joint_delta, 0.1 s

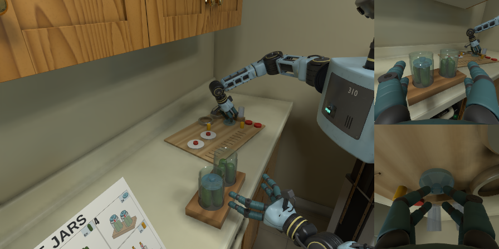R joints 83 78 -107 83 -101 94 -112, 338 -555 49, -43 -25 -87, 49 -87 0, 21, tips 18 -18 131, 19 19 131, -19 18 131, -19 -18 132. L joints -5 73 -39 121 22 27 114, 406 129 137, 53 -85 0, -85 -53 0, 112, tips 19 66 131, 19 -66 131, -19 -66 131, -19 66 131. Torso joints 807. Base. Camera 576 637 622, 1 -89 -46, -100 0 -3

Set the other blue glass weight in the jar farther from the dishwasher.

R499499499498500499499483t501502499i500495498m500495498r500505498 L501500500500500499500500r500500500 B500500500
